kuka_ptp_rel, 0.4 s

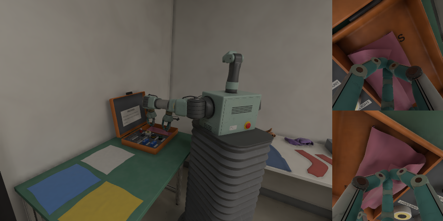R joints 79 -12 -93 55 -131 91 93, 555 152 69, 13 8 -99, -62 79 -2, 0, tips 0 -5 148, 9 6 147, -6 3 148. L joints 85 28 -102 55 -105 74 -46, 681 242 79, 19 -12 -97, 61 -77 22, 0, tips 0 4 147, 8 -3 148, -7 -4 149. Torso joints 436. Base. Camera -601 677 622, 87 -39 -28, -40 -92 4

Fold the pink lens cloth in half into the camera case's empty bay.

R: PTP_REL {A1 -0.04, A2 -0.21, A3 -0.31, A4 -0.50, A5 -0.01, A6 0.08, A7 -0.39}
R: GRIP(2.9)
L: PTP_REL {A1 -0.24, A2 -0.30, A3 0.24, A4 -0.85, A5 0.46, A6 0.08, A7 -0.84}
L: GRIP(6.5)
